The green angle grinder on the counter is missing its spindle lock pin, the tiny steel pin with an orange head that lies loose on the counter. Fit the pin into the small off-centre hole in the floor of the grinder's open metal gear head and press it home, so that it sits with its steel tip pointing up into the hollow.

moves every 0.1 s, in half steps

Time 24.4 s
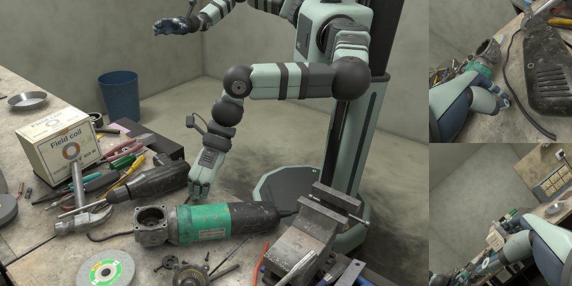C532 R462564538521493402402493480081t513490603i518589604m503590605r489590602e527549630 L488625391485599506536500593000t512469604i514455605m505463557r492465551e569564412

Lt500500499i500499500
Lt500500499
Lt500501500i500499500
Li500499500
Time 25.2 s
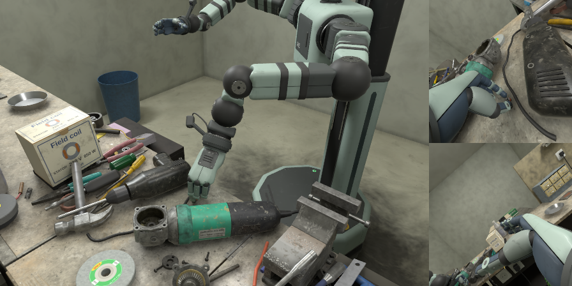C532 R462564538521493402402493480081t513490603i518589604m503590605r489590602e527549630 L488625391485599506536500593003t512473604i513450605m505463557r492465551e569564412

hold
Li500498500m500500502r500500503
Lr500500502
Lm500500502
L499498503m500500502
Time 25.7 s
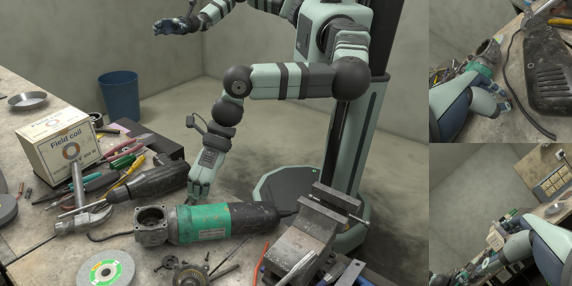C532 R462564538521493402402493480081t513490603i518589604m503590605r489590602e527549630 L488625391485599506536500593006t512474604i513447605m505463561r492466555e569564412

Lt501501500
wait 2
Lt500499500i500502500
Lt499497500i500504500
Li500505500
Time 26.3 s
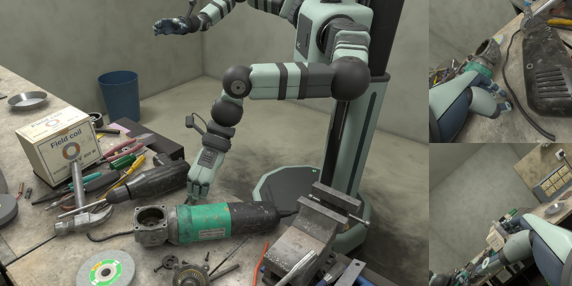C532 R462564538521493402402493480081t513490603i518589604m503590605r489590602e527549630 L488625391485599506536500593005t513473604i513448605m506463562r492466555e568564412

Lt500497500i501505500
Lt500497500i500503500
Li500502500
Lt500501500i500502499
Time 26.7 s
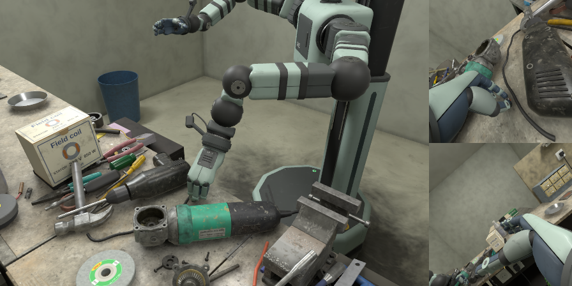C532 R462564538521493402402493480081t513490603i518589604m503590605r489590602e527549630 L488625391485599506536500593000t513470604i513453605m506463562r492466555e568564412

Lt501496499i501506498m500500499r500500499
Lt500499500i500500501m500500501r500500501
Lt500499500i500501500r500500501
Lt500496499i501505498m500500499r500500499
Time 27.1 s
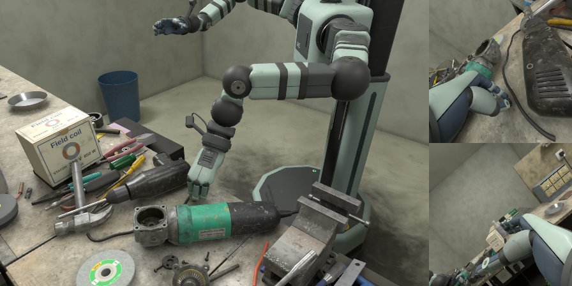C532 R462564538521493402402493480081t513490603i518589604m503590605r489590602e527549630 L488625391485599506536500593000t513470604i514454606m506463562r492466556e568564412

Lt500494498i501507497m500500497r500500497
Lt501494498
Lt501492498i501506498m500500497r500500498
Lm500500497r500500498
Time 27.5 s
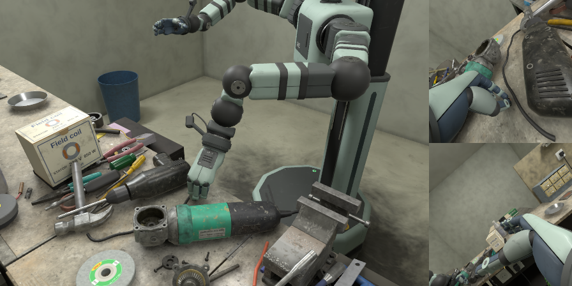C532 R462564538521493402402493480081t513490603i518589604m503590605r489590602e527549630 L488625391485599506536500593000t513469604i514456605m506463559r492466553e568564412

Lt501493498r500500498
Lm500500497r500500498
L503494501
L503484501t501495498m500500497r500500498
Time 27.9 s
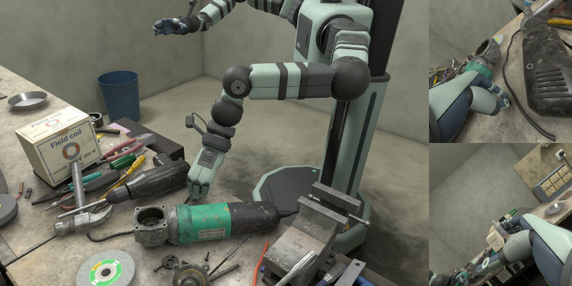C532 R462564538521493402402493480081t513490603i518589604m503590605r489590602e527549630 L488624391486599506536500593000t513468604i514455605m506463556r492466551e568564412

L500472500r500500498
L497458499i501506498
L492444496499494503500t501493498i501506498m500499499r500499498
L486430490500482510500m500499499
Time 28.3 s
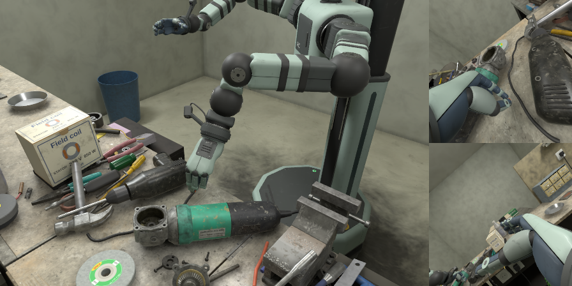C532 R462564538521493402402493480081t513490603i518589604m503590605r489590602e527549630 L487616390485599505535500594000t513468604i514455605m506463554r492466549e567562412

L479424483499474516500
L471430472498470518500i501507497m500500499r500499499e461468517
L463444457498468518500e454464525
L460464445498468518500t501495498i501506498e446474528
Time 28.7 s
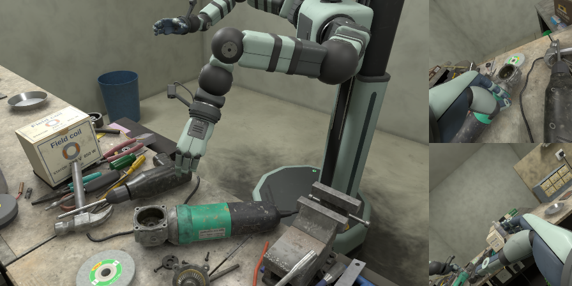C532 R462564538521493402402493480081t513490603i518589604m503590605r489590602e527549630 L480602383472596500514504599000t513468604i514455605m506462553r492465547e560555416

L458486436497468517500t501494498r500499500e442494533
L461506432497468517500t501493498i501506498
L467518435499472516500i501507497
L478522447498480511500
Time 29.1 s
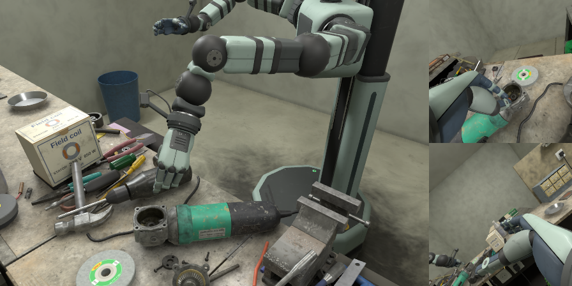C532 R462564538521493402402494480081t513490603i518589604m503590605r489590602e527549630 L471602369461592492490505599000t513468604i514455605m506462553r492464547e548555423

L488524462497488507500t500494498i501506498
L493520476
L498514487
L502506496
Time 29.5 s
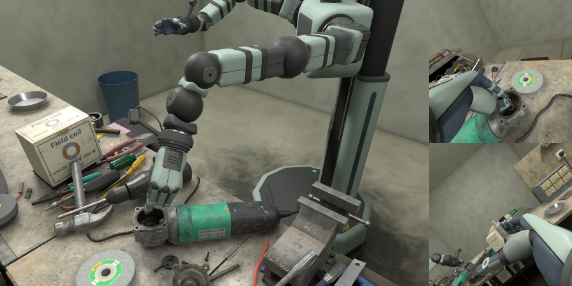C532 R462564538521493402402493480081t513490603i518589604m503590605r489590602e527549630 L468606362459591489485505599000t512468604i514455605m506462553r492464547e540558429

Lt501495498i501505498m500500501
Lt501496499r500501501
Li501504499
Lt501494498i501506498m500500501
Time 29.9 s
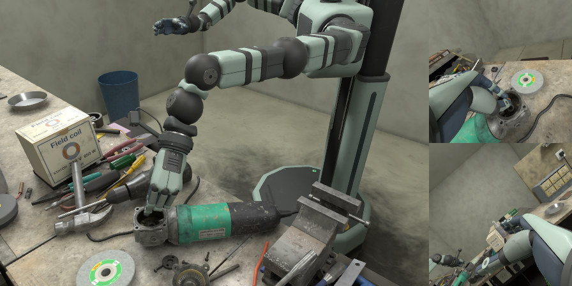C532 R462564538521493402402493480081t513490603i518589604m503590605r489590602e527549630 L468607362459591489485506599000t513468604i514455605m506462554r492464548e540558429

Lt501493498
Lt501494498
L505496504t501495499i501505499
Lt501496499i500504499
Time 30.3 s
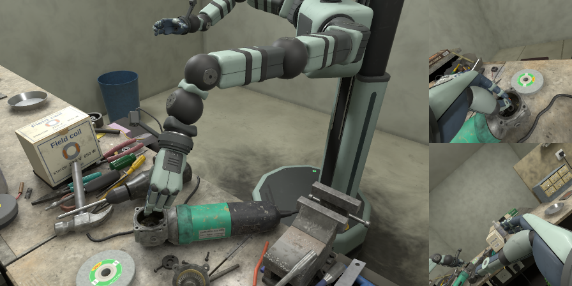C532 R462564538521493402402493480081t513490603i518589604m503590605r489590602e527549630 L468607362459591489485505599000t513468604i514455605m506462554r492465548e540558429

Lm500500501r500500501
Lt501498499i500503498
Lt500499500i500502499m500501502r500500502
L499504503t500499500m500501503r500501503
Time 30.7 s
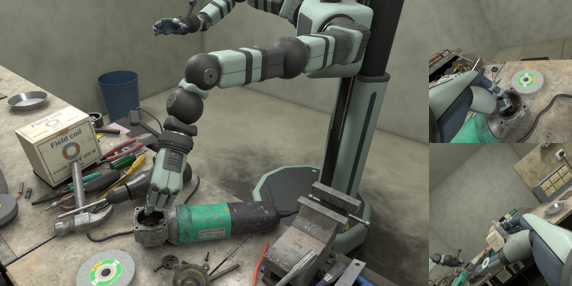C532 R462564538521493402402493480081t513490603i518589604m503590605r489590602e527549630 L468606362459591489485505599000t513469604i514455605m506463555r492465549e540558429

L497510502t500498499m500501503
L494514502501500502500t500496499i500504499e473516528
L497518502t500497499i500503499e471518532
L499520503e478518525
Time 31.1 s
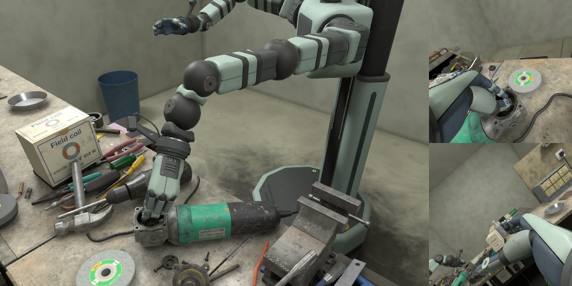C532 R462564538521493402402493480081t513490603i518589604m503590605r489590602e527549630 L466610361459590489485505599000t513469604i514455605m506464558r492466552e536561434

L501514504499500498500e491512511
L502510503i500502499e498508501
L502506503t500498500e502506496
Lr500500501
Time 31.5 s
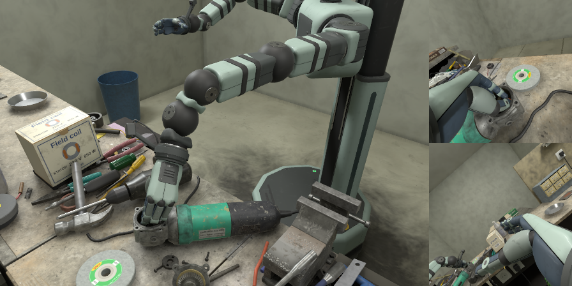C532 R462564538521493402402493480081t513490603i518589604m503590605r489590602e527549630 L466612361459591489485506599000t513469604i514454605m506464558r492466552e535563435

L505498504t501496499i501504499
Lr500499500
Lt500497499i500503500r500500499
Lt500499499i500502499
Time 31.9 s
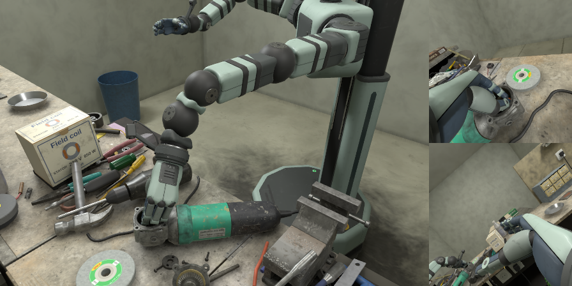C532 R462564538521493402402493480081t513490603i518589604m503590605r489590602e527549630 L466613361459591489485505599000t513468604i514454606m506464558r492465552e535563435

Li500502499r500501500
L502496503m500500501r500500501
L499496506r500500502
L501498504t500495499i501505499r500500501
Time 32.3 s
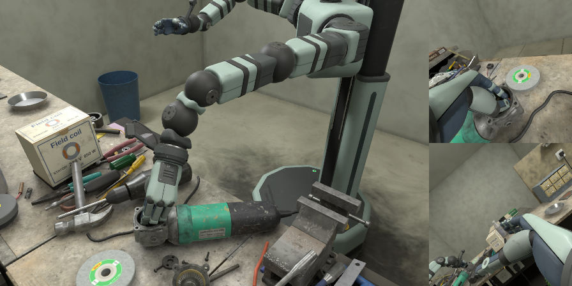C532 R462564538521493402402493480081t513490603i518589604m503590605r489590602e527549630 L465612361459591489485506599000t513469604i514454605m506464559r492466552e535563435

L502500503t501493498i502508497m500500498r500500498
L502502503t501493498i501509497
L504502502t501495499i501506498m500500497e508508490
Lt501496499i500505498m500500498r500499498e511508488
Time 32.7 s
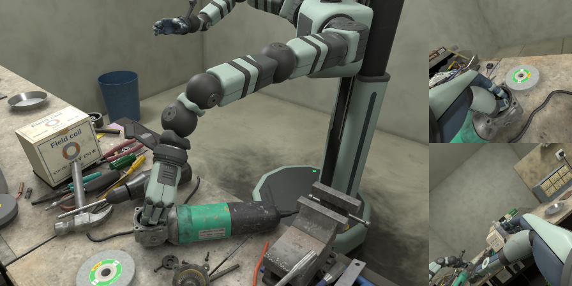C532 R462564538521493402402493480081t513490603i518589604m503590605r489590602e527549630 L465613361459590489485506599000t512468604i514455605m506464557r492466551e536563434

L504500502t501497500i501504499m500499498e505506494
L505500504t501498499i500503499m500499500e504506495
L505500504t501498499i500502499m500500501r500500501e502504499
Lt500499499i500502499m500501503r500501502e498502501
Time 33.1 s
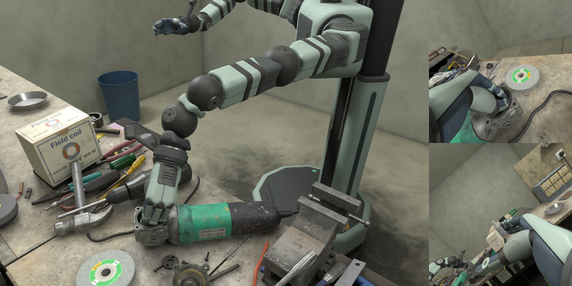C532 R462564538521493402402493480081t513490603i518589604m503590605r489590602e527549630 L465613361459590488485506599000t513468604i514454606m506463556r492465549e537564432

Lr500501503
Lt500499500i500503499m500500502
Lt501497500i501505499r500500501
L502500503502500499500t501496499i501506498m500500499r500500499e497504502
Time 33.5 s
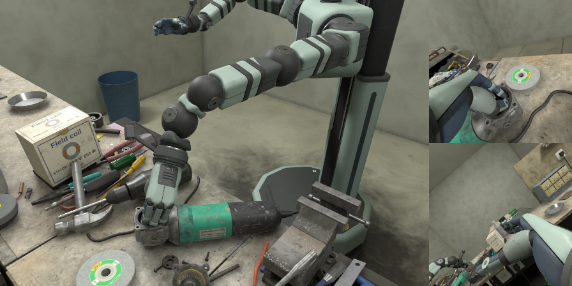C532 R462564538521493402402493480081t513490603i518589604m503590605r489590602e527549630 L465613360459590489485506599000t512468604i514454605m506464559r492466552e537564432

Lm500500498r500499498
Li501505499
L501500504t501498499i500503499e501506497
Lt501499500i500502499e501506497
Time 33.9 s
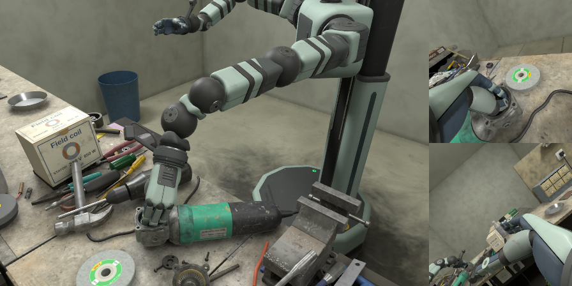C532 R462564538521493402402493480081t513490603i518589604m503590605r489590602e527549630 L465613360459591489485505599000t512467604i514454606m506463557r492465550e537565432

Lm500500501r500501501
Lt501500500m500500502r500501502
Li500502500
Li500501500r500500501
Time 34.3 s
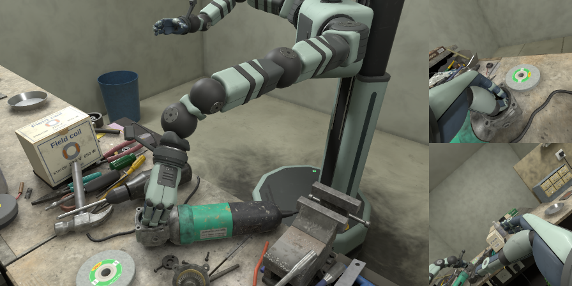C532 R462564538521493402402493480081t513490603i518589604m503590605r489590602e527549630 L465613360459591489485505599000t512468604i514454605m506464558r492466552e538565432

L503502505t501500500i500501500m500500499r500499499
L503500505t500501500i500500499
L506500505i500499499
L508496504t500502500
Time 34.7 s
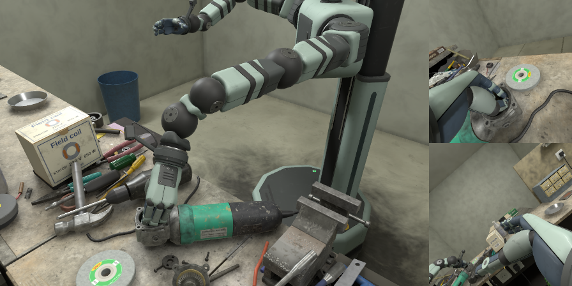C532 R462564538521493402402493480081t513490603i518589604m503590605r489590602e527549630 L465613360459591489485505599000t512468604i514454605m506463558r492465551e539565431

L508488504i500499500
L505476504496502498500
L502462506486510487500i500499500
L500456507479516480500e510496493
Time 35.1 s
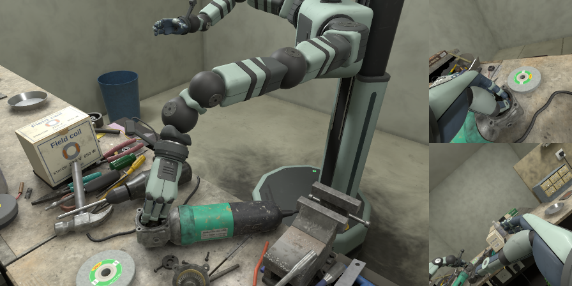C532 R462564538521493402402493480081t513490603i518589604m503590605r489590602e527549630 L466610361461591488487507599000t512469604i514453605m506463558r492465551e540564429

L502462506475520478500i500499500m500500501r500501501e510494490
L502472503475520478500t501500501m500500502r500501503e505494494
L501478504476518475500r500501504e502500499
L501486504479514480500i500499500m500500502e503504498
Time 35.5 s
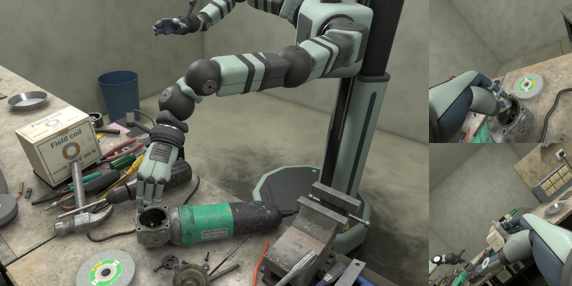C532 R462564538521493402402493480081t513490603i518589604m503590605r489590602e527549630 L466603361476594474506528596000t512470604i514452605m506464559r492466553e543563427

L502494503489508491500m500500502e502502499
Lt500501500
L504498502500500500500m499500502
hold
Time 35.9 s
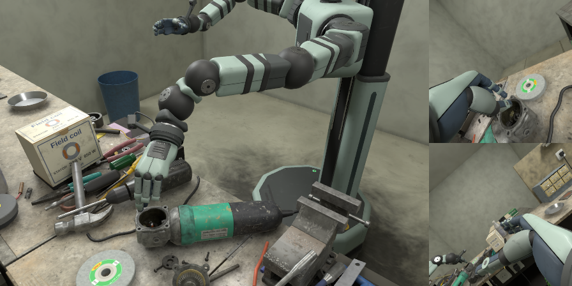C532 R462564538521493402402493480081t513490603i518589604m503590605r489590602e527549630 L466603361479593470510532594000t512470605i514451605m505464562r492466555e543563426

Lt502500500i500498501
Lt519495499i499486502m500499510r500501504
Lt536478489i500459497m499483534r499497522
Lt540464476i504441484m498442541r496468544
Lt525455465i508446478m497414518r494423532
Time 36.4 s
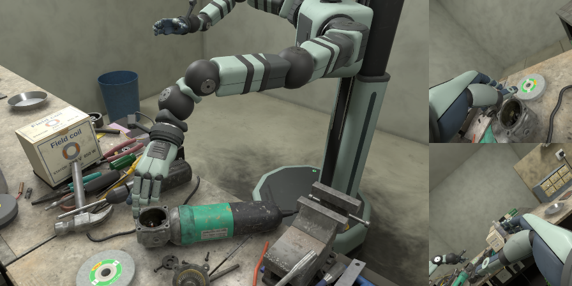C532 R462564538521493402402493480081t513490603i518589604m503590605r489590602e527549630 L466603361479593470510532594009t546455597i513416604m504450595r491464577e543563426

Lt500458465i507466480m500426496r495418508
Lt493473477i506484487
Lt494488489i503496496r499478486
Lt498502501i497513511m500511506r500499499
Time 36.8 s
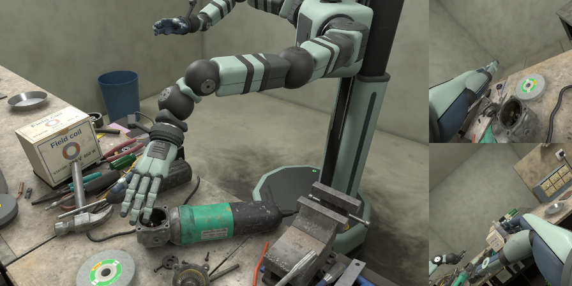C532 R462564538521493402402493480081t513490603i518589604m503590605r489590602e527549630 L466603361479593470510532594023t550415563i522381584m503377591r486383587e543563426

Lt496516510i492540523m500549514r501527514
Lt487528512i492565521m501580492r504568505
Lt477537505i497564510m502572465r506578472
Lt474535495i500541501m499542459r505556457
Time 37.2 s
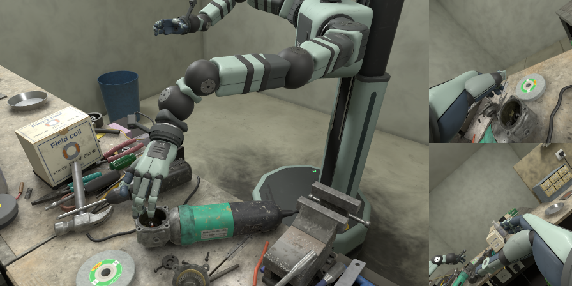C532 R462564538521493402402493480081t513490603i518589604m503590605r489590602e527549630 L466603361479593470510532594000t537438575i514441608m505450591r489446594e543563426

Lt482523494m500513473r503521466
Li500502499m501502494
Lt496504498i500504499m501500497r500500495
Lt499501500i500502499
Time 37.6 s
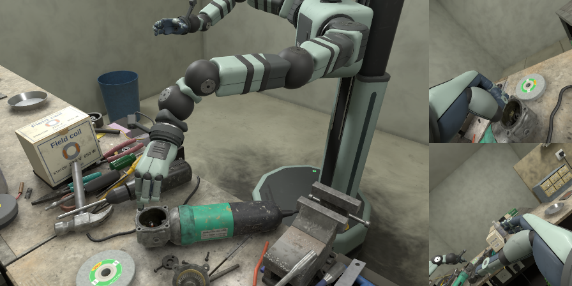C532 R462564538521493402402493480081t513490603i518589604m503590605r489590602e527549630 L466603361479593470510532594000t520461569i514457606m505463565r492467559e543563426

Lt499500509i499491502
Lt496512529i498473503m500500499
Lt494536535i498460500r500500499
Lt494547526i499462497
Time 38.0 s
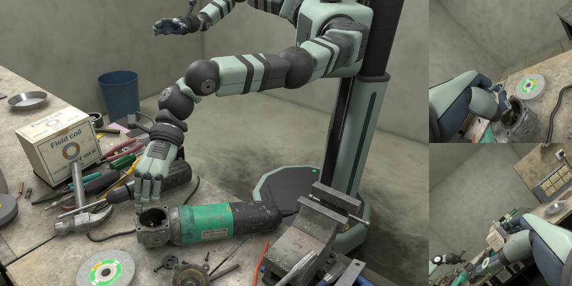C532 R462564538521493402402493480081t513490603i518589604m503590605r489590602e527549630 L466603361479593470510532594008t517470594i513436608m505463563r492466556e543563426

Lt496537510
Lt498522499
hold
Li500497499
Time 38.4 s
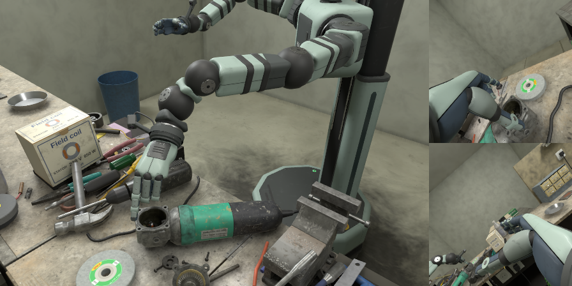C532 R462564538521493402402493480081t513490603i518589604m503590605r489590602e527549630 L466603361479593470510532594057t513508604i512413605m505463563r492466555e543563426

hold
Lt500501500
L502496503t500501500e483488514
Le480482521
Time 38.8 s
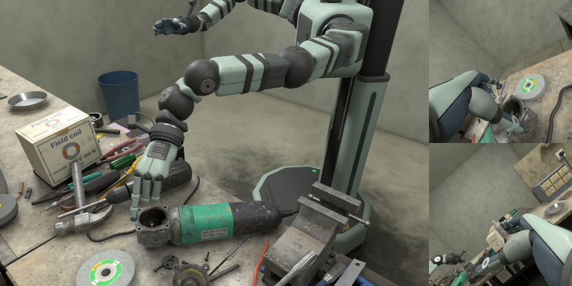C532 R462564538521493402402493480081t513490603i518589604m503590605r489590602e527549630 L466603361479593470510532594060t513510603i512411604m505463563r492466555e543562427

L502492503498500501500e480480521
L502494503e480486521
Le479490522
L504496502e482492523
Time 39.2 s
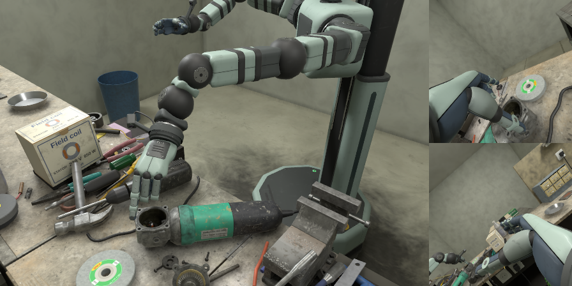C532 R462564538521493402402493480081t513490603i518589604m503590605r489590602e527549630 L466603361479593470510532594061t513511603i512411604m505463563r492466555e539558430

L504494502e482494520
L502494503498502501500e480490521
L502496503e484494519
L502494503e488498518
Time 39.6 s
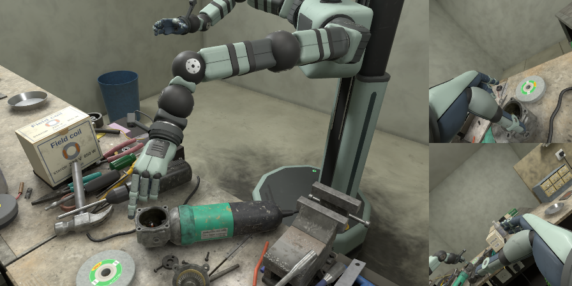C532 R462564538521493402402493480081t513490603i518589604m503590605r489590602e527549630 L466603361479593470511532594061t513511603i512411604m505463563r492466555e537556434

Le487500516
L502496503
L502496503498500501500e490496514
Le492492513
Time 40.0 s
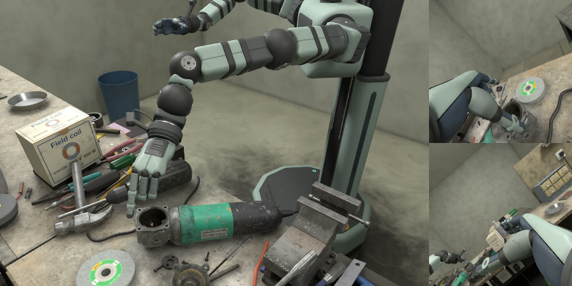C532 R462564538521493402402493480081t513490603i518589604m503590605r489590602e527549630 L465603361479593470511532594061t513511603i512411604m505463563r492466555e535555436

hold
L502496503e493496515
L502496503e491492516
Le493492515
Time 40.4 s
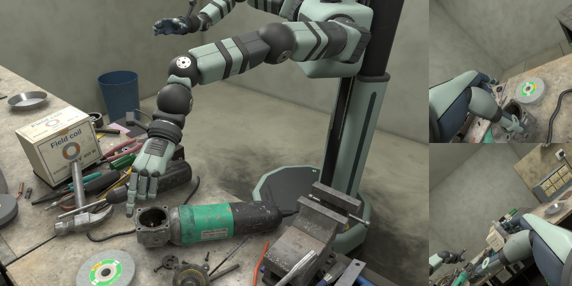C532 R462564538521493402402493480081t513490603i518589604m503590605r489590602e527549630 L466603361479593470510532594061t513511603i512411604m505463563r492466555e534552438

L502496503498502501500e494490512
Le492492513
L502496503503502501500t500498501i500502501e495494511
L504498502508506502500t500494501i500506501e501488502
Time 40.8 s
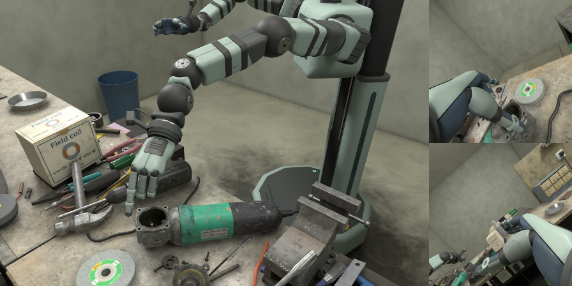C532 R462564538521493402402493480081t513490603i518589604m503590605r489590602e527549630 L466603361479593471511532594061t513510603i512411604m505463563r492466555e533549440

L508500497514512503500t500491501i500509501
L513502494519518504500t500490501i500510501
L514504493525522505500t500489500i500510500
L513504494528522505500t500489500i500510500
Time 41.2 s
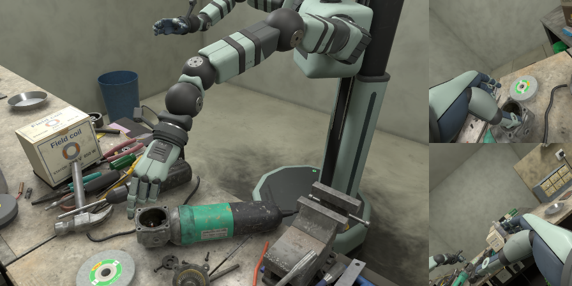C532 R462564538521493402402493480081t513490603i518589604m503590605r489590602e527549630 L467604361474596487522519596044t513499605i513423605m505463563r492466555e539544434

L511504495528522505500t500489500i500511500
L512506496528524505500t500489500i500511500
L512506496527522503500t500489500i500512500
L510504498522518504500t500491500i500512500
